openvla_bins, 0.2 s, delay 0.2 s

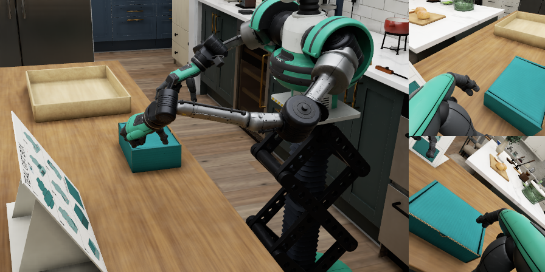R -89 -105 1679, -16 93 34, -94 -4 -34, 96, tips 15 -12 123, 24 106 124, 6 106 126, -10 40 66, -21 39 59. L -154 8 1428, 16 54 83, 96 11 -26, 80, tips 15 1 124, 24 -94 126, 6 -94 125, -10 -40 67, -21 -40 59. Base. Camera 1552, 2 -92 -39

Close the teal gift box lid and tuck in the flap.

done
